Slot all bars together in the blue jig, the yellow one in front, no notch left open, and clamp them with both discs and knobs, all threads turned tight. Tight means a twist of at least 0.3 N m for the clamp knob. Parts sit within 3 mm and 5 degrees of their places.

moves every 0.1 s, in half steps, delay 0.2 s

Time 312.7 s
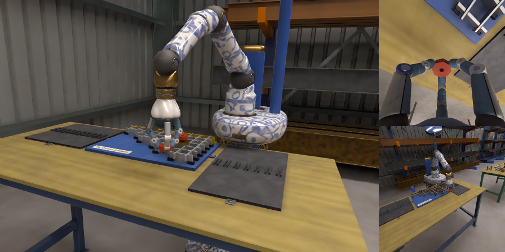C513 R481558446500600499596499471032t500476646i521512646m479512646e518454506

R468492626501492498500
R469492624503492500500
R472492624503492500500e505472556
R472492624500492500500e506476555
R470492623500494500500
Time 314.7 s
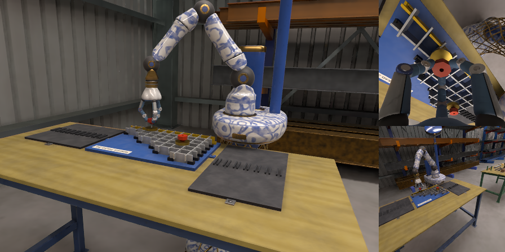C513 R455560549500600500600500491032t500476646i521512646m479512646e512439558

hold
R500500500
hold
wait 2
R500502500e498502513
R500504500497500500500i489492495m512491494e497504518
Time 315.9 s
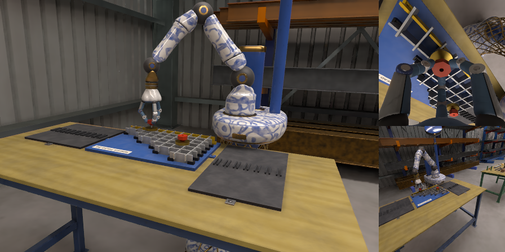C513 R455561549500600499600500491032t500476646i521512646m479512646e510440562

R501506498e497504500
hold
hold
hold
R500500500t500517492i482489490m519488490
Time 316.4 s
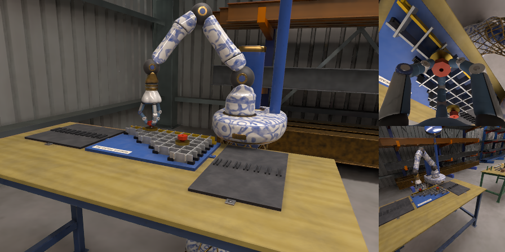C513 R455563549500600499600500491033t500475646i521511646m479512646e510441562

R500502500500508500500t500521490i476486487m524486486
R500504500500546500500t500522489i476486486m524485485
R501504498500588500500t500521490
R501504498500608500500
R500502500498612499500
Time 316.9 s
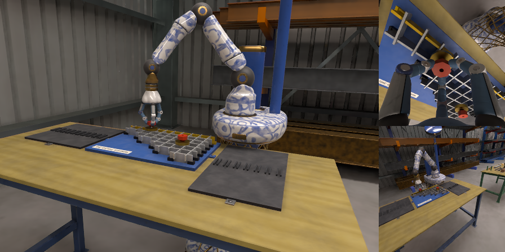C513 R455563548499600499591500459031t500476646i521511646m480512646e510441559

R500502500500612497500
R500502500500612497500
R500502500498612499500
R500502500500612500500
R500502500500612500500
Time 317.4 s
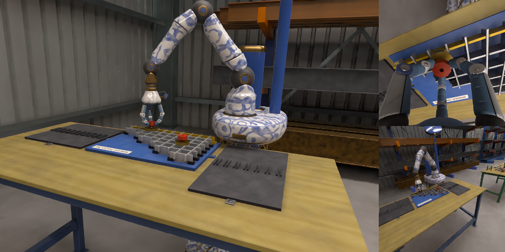C513 R455563548500600499521499402031t500476646i521511646m480512646e510440553

R498502499498612499500
R500502500498612499500
R500502500500604500500m523483486
R500502500500564500500
R500502500500524500500
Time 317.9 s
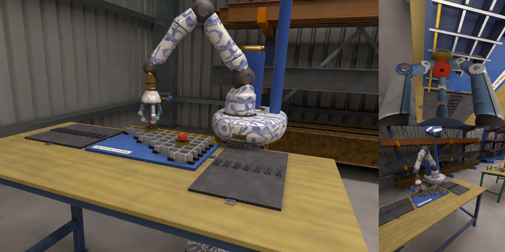C513 R455563548500600499421499439031t500476646i521511646m480512646e510441543

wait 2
Rt500516493i482489491m518487490
R500500500t500505498i494496498m506495498
R500500500500498500500t500499500i501500500m499500500
R500500500500496500500t500499500i501501500m499501500
R500500500500492500500t500499500i501501500m499501500
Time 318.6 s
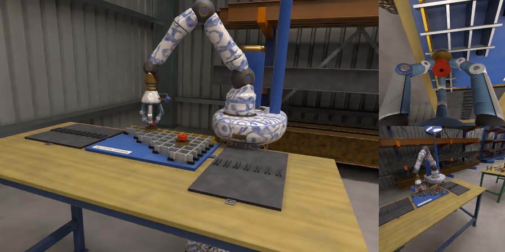C513 R455563548500600499415499447033t500475646i521512646m479512646e510441542

R500500500500482500500t500498500i502501500m499501500
R500500500500458500500t500494500i505502500m495503500
R499500502500436500500t500492500i508504500m494504500
R499500502500420500500t500494500i506503500
R500498497500416500500
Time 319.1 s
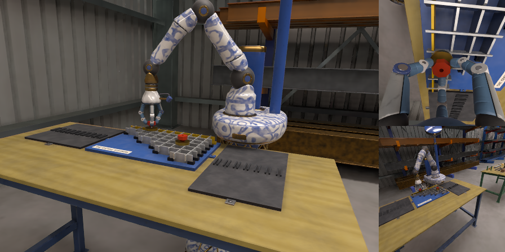C513 R455563549500600499435499424044t500469646i526515646m474515646e510441545

R498498489500446500500
R498498479500480500500
R510500470500492500500
R521500468500490500500t500501500
R522500464500490500500
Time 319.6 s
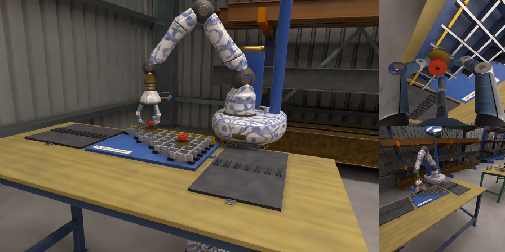C513 R454563545500600499472499404053t500464647i529517646m471517646e510441547

R511502458500490500500t500507499
R494502461500488500500t500509499
R481500466498486499500t500510499
R467500478499486502500t500510499
R460500493499486502500
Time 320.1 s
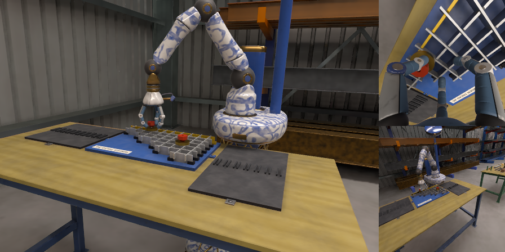C513 R459563536501600500482500402053t500464647i530517646m471517646e512440544

R468502509500486500500
R473500520500488500500t500497500
R484502528500488500500t500495501
R496500535499488502500t500493501
R511500538500488500500t500491502
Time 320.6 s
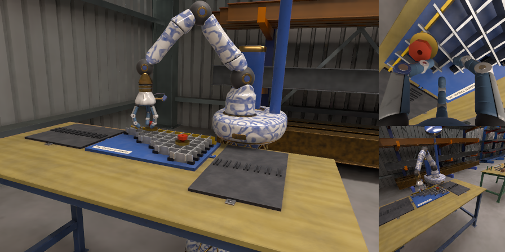C513 R450563536501600500494500400046t500474645i530517646m471517646e508443544

R527500538498488499500t500488503
R542500527498490499500t500486503
R558502516500490497500t500487502
R552502494501490498500t500497500
R539502482501490498500t500501500
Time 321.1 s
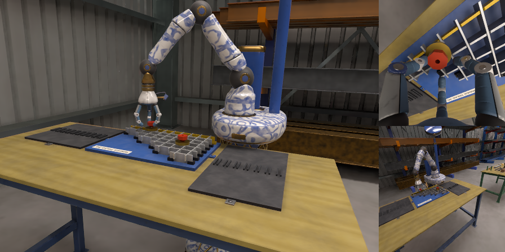C513 R454563545500600499507499400055t500461647i530517646m471517646e509441549

R526500472500490500500t500505500
R516500465500490500500t500508499
R502500461500488500500t500510499
R485500464500488500500t500513498
R468500473499486502500t500512498
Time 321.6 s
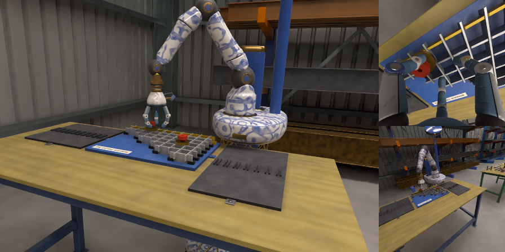C513 R463564538501600500518500402057t500458648i530517646m471517646e514438547

R458500486499484502500t500506499
R464502505498486499500
R471500518498486499500t500497501
R481502528500486500500t500495502
R492500537500488500500t500493502
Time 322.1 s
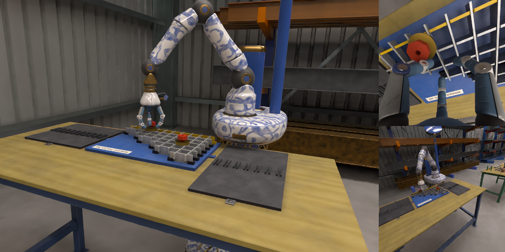C513 R455563535501600499529499404046t500474645i530517646m471517646e510441546

R509500542500488500500t500490503
R523500542500490500500t500487503
R542502537501490498500t500486503
R558502526500492497500t500491501
R546500502500492500500t500499500
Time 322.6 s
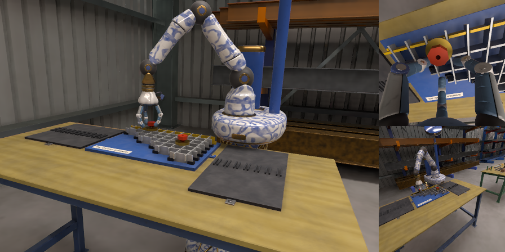C513 R455564545500600499542500409055t500461648i530517646m471517646e510440552

R537502488501490498500t500503499
R531500476500488497500t500506499
R520500467498488499500t500509499
R503500462500488500500t500511498
R486500462500486500500t500512498
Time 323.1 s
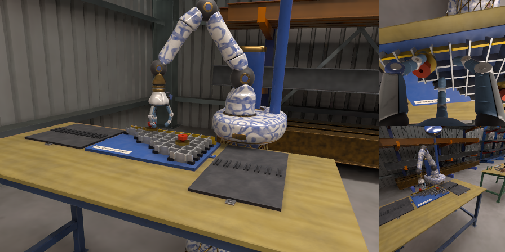C513 R465564543501600499550499413058t500457648i530517646m471517646e514437552

R467500468499484502500t500509498
R464502485499484502500t500502500
R466500502500486500500t500498501
R469500514500488500500t500495502
R475502526500488500500t500492502
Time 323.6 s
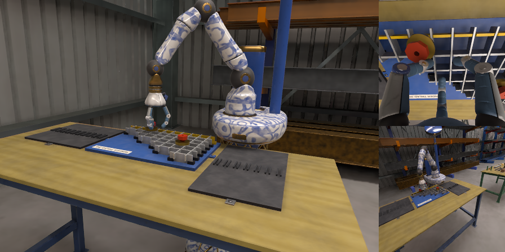C513 R460564536500600500560499420046t500474645i530517646m471517646e512439550

R486502539500488500500t500490503
R501502548500488500500t500487503
R513502552498490499500t500486503
R514504548500496497500t500489502
R494502528
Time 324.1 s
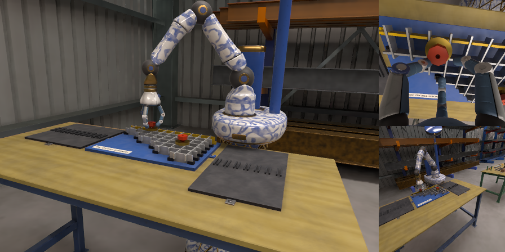C513 R455564543500600500570500429052t500465647i530517646m471517646e510441553

R487502510t500502500
Rt500505499
R500500503t500506499
hold
R500498500
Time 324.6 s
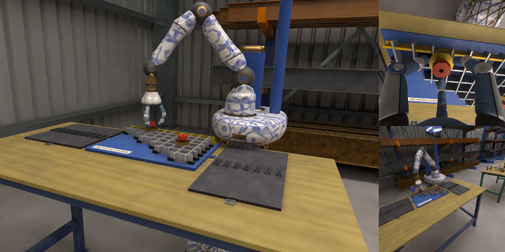C513 R455564549500600499571499429053t500463647i530517646m471517646e509441557

R505494494
R513492490
R528494496500494500500
R539498504500488500500
R542500501500486500500
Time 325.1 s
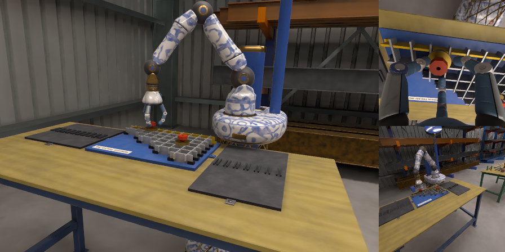C513 R457563547500600499571499430052t500465647i530517646m471517646e510440557

R539500492501484498500t500505499
R531500478501484498500
R521500468500484500500t500507498
R504500461499484502500t500508498
R486500459497482500500t500507498
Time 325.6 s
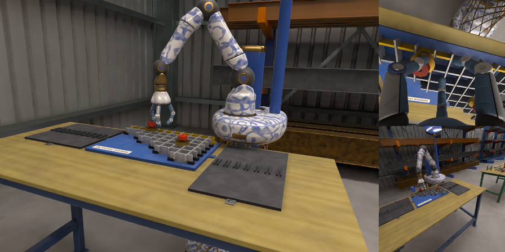C513 R468563546500600500580500440053t500463647i530517646m471517646e516436556

R473502472498482499500
R468502486500482500500t500497501
R466502499500484500500t500494502
R465502514500484500500t500491503
R470502530500484500500t500488504
